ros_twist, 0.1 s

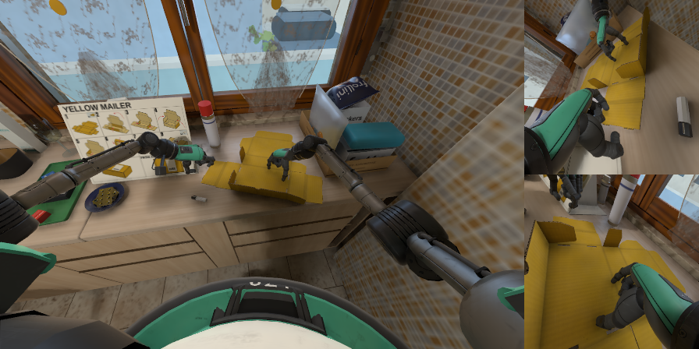R 556 -25 17, -17 17 -97, 72 70 0, 49, tips 15 2 125, 16 88 126, 6 44 73, -10 41 64, -22 39 58. L 527 274 46, 15 -4 -99, -44 89 -10, 29, tips 16 -17 107, 16 -77 107, 6 -43 74, -10 -41 66, -22 -39 60. Base. Head 3 50. Camera 74 5 578, 64 4 -77, 6 -100 0

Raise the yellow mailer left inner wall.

right_twist: {linear: {x: 0.000, y: 0.000, z: 0.000}, angular: {x: 0.00, y: 0.00, z: 0.00}}
right_gripper: {position: 0.050}
right_thumb: {thumb_x: 0.000, thumb_y: 0.000, thumb_z: 0.000}
right_index: {index_x: 0.000, index_y: 0.000, index_z: 0.000}
right_middle: {middle_x: 0.000, middle_y: 0.000, middle_z: 0.000}
right_ring: {ring_x: 0.000, ring_y: 0.000, ring_z: 0.000}
right_little: {little_x: 0.000, little_y: 0.000, little_z: 0.000}
left_twist: {linear: {x: 0.002, y: 0.005, z: -0.138}, angular: {x: 0.00, y: 0.00, z: 0.00}}
left_gripper: {position: 0.029}
left_thumb: {thumb_x: 0.000, thumb_y: 0.000, thumb_z: 0.000}
left_index: {index_x: 0.000, index_y: 0.000, index_z: 0.000}
left_middle: {middle_x: 0.000, middle_y: 0.000, middle_z: 0.000}
left_ring: {ring_x: 0.000, ring_y: 0.000, ring_z: 0.000}
left_little: {little_x: 0.000, little_y: 0.000, little_z: 0.000}
cmd_vel: {linear: {x: 0.000, y: 0.000}, angular: {z: 0.00}}
head: {pan: 0.00, tilt: 0.00}
